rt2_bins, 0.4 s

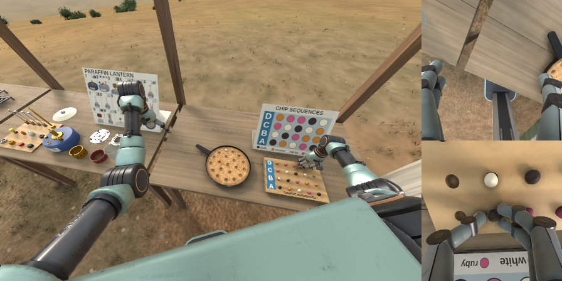R 370 -650 40, 0 0 -100, 41 91 0, 15, tips 0 -17 145, 12 16 146, -12 16 146. L 628 150 267, 0 0 -100, 0 -100 0, 126, tips 0 75 145, 12 -74 147, -12 -74 147. Base. Camera 127 -20 793, 59 -14 -79, -23 -97 0

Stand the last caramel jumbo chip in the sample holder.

0 127 128 134 128 128 128 219 128 128 128 128 128 128 128 129 128 128 128 128 128 128 128 0 128 128 128 128 128 128 128 128 128 128 128 128
